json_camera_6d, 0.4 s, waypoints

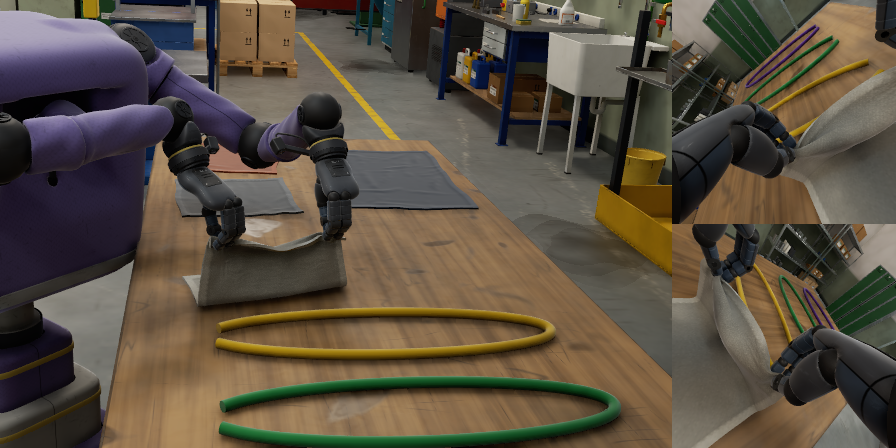R -182 24 1323, -6 94 32, 76 25 -60, 0, tips 18 32 104, 26 47 106, 7 47 106. L -10 9 1400, -5 94 33, -43 -32 84, 0, tips 19 -37 103, 26 -50 107, 7 -50 107. Camera 592, 6 -94 -33
{"right": {"position": [-0.182, 0.024, 1.323], "rotation": [0.649, -0.211, 0.731, 0.759, 0.251, -0.601], "gripper": 0.000, "thumb": [0.018, 0.032, 0.104], "index": [0.026, 0.047, 0.106], "middle": [0.007, 0.047, 0.106]}, "left": {"position": [-0.010, 0.009, 1.400], "rotation": [-0.899, 0.101, -0.426, -0.435, -0.320, 0.842], "gripper": 0.000, "thumb": [0.019, -0.037, 0.103], "index": [0.026, -0.050, 0.107], "middle": [0.007, -0.050, 0.107]}}

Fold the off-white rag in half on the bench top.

{"right": {"position": [-0.198, 0.033, 1.361], "rotation": [0.613, -0.175, 0.771, 0.790, 0.162, -0.591], "gripper": 0.000, "thumb": [0.021, 0.058, 0.092], "index": [0.026, 0.026, 0.093], "middle": [0.007, 0.034, 0.100]}, "left": {"position": [-0.025, 0.018, 1.438], "rotation": [-0.898, 0.102, -0.428, -0.437, -0.101, 0.894], "gripper": 0.000, "thumb": [0.021, -0.060, 0.090], "index": [0.026, -0.029, 0.095], "middle": [0.007, -0.039, 0.101]}}
